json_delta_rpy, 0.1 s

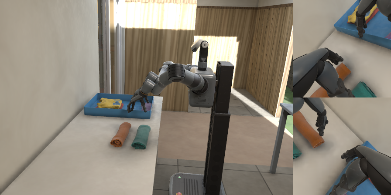R 497 -29 957, -10 0 -99, 95 28 -10, 96, tips 17 -10 123, 29 103 124, 6 104 125, -18 104 121. L 491 141 956, -11 0 -99, -96 25 10, 96, tips 17 10 122, 29 -102 125, 6 -104 124, -18 -105 121. Base. Camera 215 1862 1605, 12 -95 -30, -99 -13 3

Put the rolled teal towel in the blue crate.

{"right": {"position": {"x": -0.3, "y": 2.0, "z": -0.1}}, "left": {"position": {"x": -0.4, "y": 2.3, "z": 0.0}, "rotation": {"roll": -0.1, "pitch": -0.2, "yaw": 0.1}}}
